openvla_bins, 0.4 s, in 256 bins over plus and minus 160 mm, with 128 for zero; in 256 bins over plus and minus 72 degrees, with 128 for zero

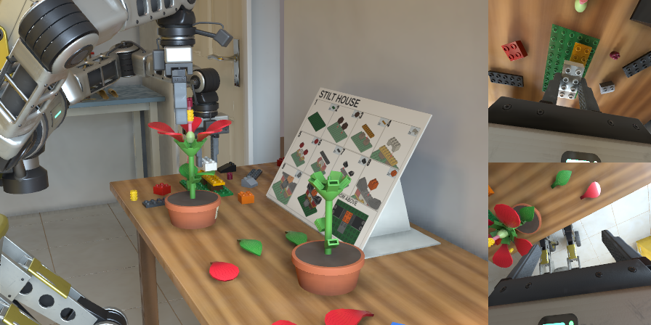R -117 -94 1126, 2 97 25, 13 25 -96, 110. L -97 -4 1593, 1 97 25, 91 -11 40, 31. Base. Camera 475, -2 -97 -26

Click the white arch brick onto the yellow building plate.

128 128 128 128 128 128 255 133 137 130 128 131 129 48 128 128 128
